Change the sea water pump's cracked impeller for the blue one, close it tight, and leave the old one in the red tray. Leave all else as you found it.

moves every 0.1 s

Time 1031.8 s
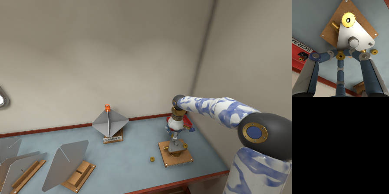C533 R541640361500600500403500474020t500483646i515508646m484510645e564549288

R500501500500555500500m517488490
R500501500500555500500e489496499
R500501500501555500500
R501501500501555500500
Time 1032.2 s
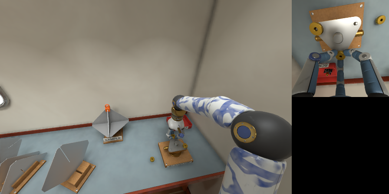C533 R541640361500600500415500553020t500483646i515509646m484509646e558547288

R501501501500555500500
R501501501500555500500
R501501501500555500500
R502501500501555500500
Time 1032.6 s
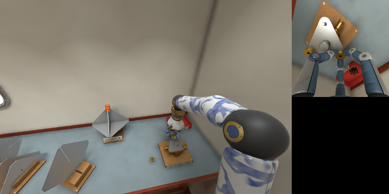C533 R541640361500600500482500598020t500483646i515509646m484509646e553546287

R502501500501555500500
R502501501501555500500
R502501501500555500500
R502501500500555500500e496500500
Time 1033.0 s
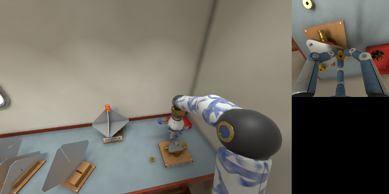C533 R540640361500600500560500580020t500483646i516508646m485509646e549546287

R502501500501556500500
R503501500501555500500
R502501500500555500500
R502501500500555500500
